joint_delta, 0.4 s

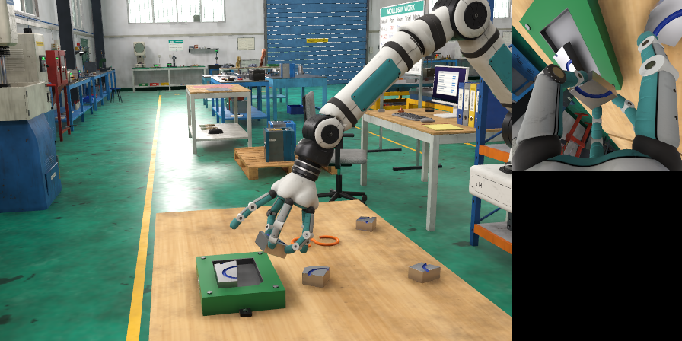R joints -10 35 95 1 23 -93, 730 120 121, 43 8 -90, -21 98 -1, 53, tips 0 -36 146, 89 -29 145, 20 28 145, -19 28 146, -90 -29 145. Torso joints 669. Base. Camera 933 1227 520, -14 -97 -21, -99 15 -2

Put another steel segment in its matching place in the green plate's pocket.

R532528435491525848485t500517493i500500500m498487496r501485495l500500500 B500500500
